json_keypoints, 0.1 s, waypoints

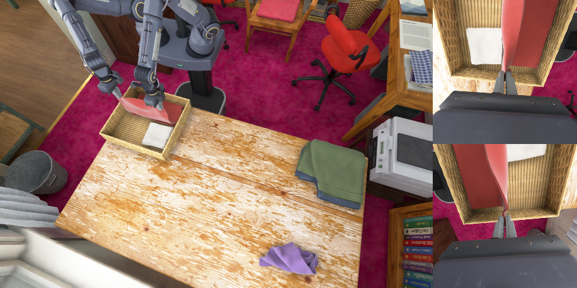R 503 -143 960, 4 0 -100, 100 -1 4, 4. L 503 96 955, 4 1 -100, -100 1 -4, 4. Base. Camera 973 592 1837, -38 -17 -91, -33 94 -4
{"right": {"points": [498.0, -143.0, 1079.6, 490.7, -143.2, 959.2, 514.8, -143.4, 960.1]}, "left": {"points": [498.4, 95.2, 1075.0, 491.4, 96.0, 954.6, 515.1, 95.8, 955.5]}, "base": [0.0, 0.0, 0.000]}

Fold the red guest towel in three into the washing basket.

{"right": {"points": [496.6, -141.1, 1049.2, 494.2, -141.6, 928.5, 520.7, -141.7, 930.9]}, "left": {"points": [498.2, 97.2, 1044.7, 498.0, 97.6, 924.3, 517.9, 97.5, 925.9]}, "base": [-0.7, 0.3, 0.000]}
